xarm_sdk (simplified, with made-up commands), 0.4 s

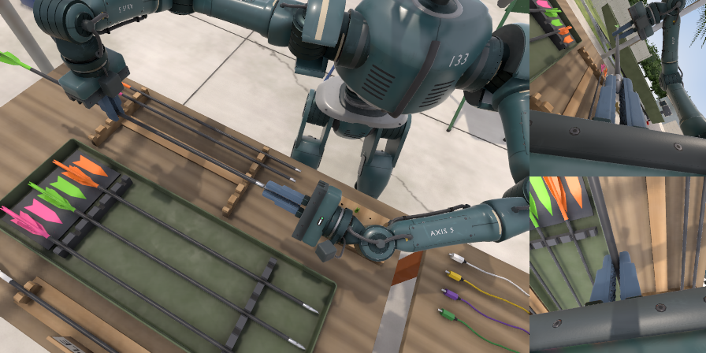R 292 -605 1018, 0 0 -100, -95 30 0, 7. L 405 -248 1022, -30 -95 0, -63 20 75, 7. Base. Camera 664 -260 1517, -50 -1 -87, -17 98 9
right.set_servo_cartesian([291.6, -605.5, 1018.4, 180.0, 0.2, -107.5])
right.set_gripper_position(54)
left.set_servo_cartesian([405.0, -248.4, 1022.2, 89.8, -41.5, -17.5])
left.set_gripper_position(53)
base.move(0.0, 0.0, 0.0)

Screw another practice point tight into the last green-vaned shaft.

right.set_servo_cartesian([291.6, -604.7, 1018.3, 180.0, 0.4, -107.3])
right.set_gripper_position(0)
left.set_servo_cartesian([404.7, -249.5, 1022.9, -86.2, -83.5, 158.5])
left.set_gripper_position(1)
base.move(0.2, 0.1, 0.0)
